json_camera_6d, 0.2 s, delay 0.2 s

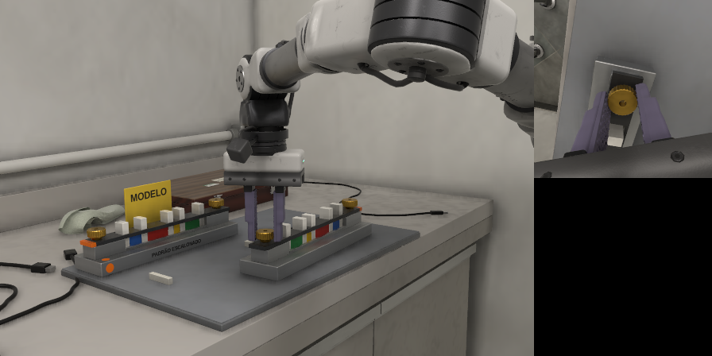R -2 79 916, 1 98 18, -99 -2 17, 27. Camera 317, -2 -98 -18
{"arm": {"position": [-0.002, 0.079, 0.916], "rotation": [-0.170, 0.176, -0.970, -0.985, -0.019, 0.169], "gripper": 0.027}}

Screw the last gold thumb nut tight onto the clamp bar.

{"arm": {"position": [-0.002, 0.079, 0.916], "rotation": [-0.845, 0.101, -0.525, -0.535, -0.143, 0.833], "gripper": 0.000}}
